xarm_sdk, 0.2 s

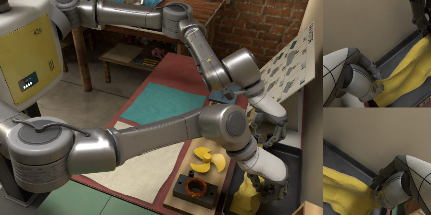R 852 -83 90, 4 5 -100, 100 3 4, 0, tips 18 46 132, 25 61 135, 6 61 135, -11 56 131. L 834 94 84, 3 -6 -100, -99 14 -3, 0, tips 18 -46 132, 25 -61 135, 7 -63 134, -11 -58 131. Base. Camera 786 -561 677, -30 72 -63, 92 39 1
right.set_servo_cartesian([852.1, -83.3, 89.6, 177.7, -3.0, 92.0])
right.set_gripper_position(0)
right.move_thumb(17.9, 45.7, 132.0)
right.move_index(25.4, 60.5, 135.0)
right.move_middle(6.3, 61.2, 135.4)
right.move_ring(-11.0, 55.9, 131.1)
left.set_servo_cartesian([834.4, 94.1, 84.2, -178.1, -3.0, -97.9])
left.set_gripper_position(1)
left.move_thumb(17.9, -45.6, 132.0)
left.move_index(25.5, -61.4, 135.3)
left.move_middle(6.7, -62.5, 134.3)
left.move_ring(-11.4, -57.7, 131.2)
base.move(0.0, 0.0, 0.0)

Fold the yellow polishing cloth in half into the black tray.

right.set_servo_cartesian([853.5, -83.2, 88.5, 177.7, -3.0, 92.0])
right.move_thumb(19.0, 60.1, 126.1)
right.move_index(23.1, 49.0, 130.3)
right.move_middle(5.8, 54.4, 132.0)
right.move_ring(-11.0, 55.8, 131.2)
left.set_servo_cartesian([835.7, 94.2, 83.1, -178.1, -3.0, -97.9])
left.set_gripper_position(0)
left.move_thumb(18.9, -59.6, 126.1)
left.move_index(23.2, -50.1, 131.0)
left.move_middle(6.4, -58.1, 132.4)
left.move_ring(-11.4, -57.1, 131.0)
